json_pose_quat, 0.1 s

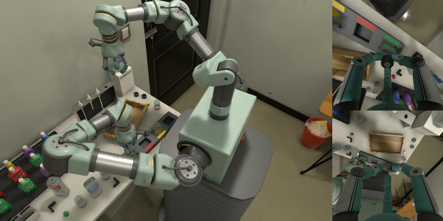R 502 -57 1271, 0 0 -100, -30 -95 0, 24, tips 0 -20 146, 17 10 146, -17 10 147. L 358 116 1015, 0 0 -100, -78 62 0, 24, tips 0 20 146, 18 -10 146, -17 -10 147. Base. Camera -90 533 1958, 33 -55 -77, -87 -50 -2
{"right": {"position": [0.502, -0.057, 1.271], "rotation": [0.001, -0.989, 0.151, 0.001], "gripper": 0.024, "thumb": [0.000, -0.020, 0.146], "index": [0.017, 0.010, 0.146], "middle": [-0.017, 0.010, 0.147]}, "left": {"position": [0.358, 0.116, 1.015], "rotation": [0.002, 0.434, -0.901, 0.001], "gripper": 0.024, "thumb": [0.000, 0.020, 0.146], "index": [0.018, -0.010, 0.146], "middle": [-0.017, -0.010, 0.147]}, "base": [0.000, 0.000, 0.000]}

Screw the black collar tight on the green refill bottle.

{"right": {"thumb": [0.000, -0.020, 0.147]}, "left": {"position": [0.358, 0.117, 1.015], "rotation": [0.000, 0.550, -0.835, 0.002], "gripper": 0.028, "thumb": [0.000, 0.022, 0.146], "index": [0.020, -0.012, 0.146], "middle": [-0.020, -0.011, 0.147]}}
